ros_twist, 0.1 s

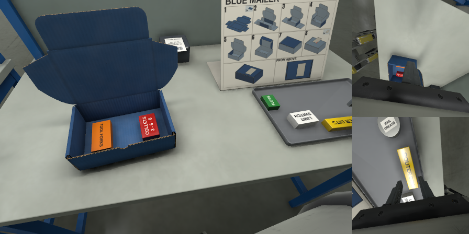R 265 -616 80, 0 0 -100, -98 20 0, 42. L 477 311 202, -2 -35 -94, 100 -6 0, 0. Base. Head -18 50. Camera 113 -24 436, 61 -20 -77, -31 -95 0

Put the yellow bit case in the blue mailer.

right_twist: {linear: {x: 0.005, y: -0.001, z: -0.060}, angular: {x: 0.01, y: 0.00, z: 0.05}}
right_gripper: {position: 0.042}
left_twist: {linear: {x: 0.000, y: 0.000, z: 0.000}, angular: {x: 0.00, y: 0.00, z: 0.00}}
left_gripper: {position: 0.000}
cmd_vel: {linear: {x: 0.000, y: 0.000}, angular: {z: 0.00}}
head: {pan: 0.00, tilt: 0.00}
